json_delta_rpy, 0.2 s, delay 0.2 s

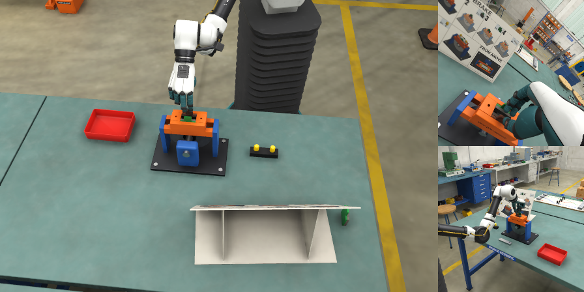R 598 -479 1078, 9 -2 -100, 96 -26 9, 7, tips 15 37 124, 23 59 125, 6 59 125, -10 40 66, -21 39 59. Base. Camera 1426 -526 1946, -60 11 -79, 17 99 0

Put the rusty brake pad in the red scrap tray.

{"arm": {"position": {"x": -0.5, "y": 0.0, "z": -3.8}, "grip": 0.12}}
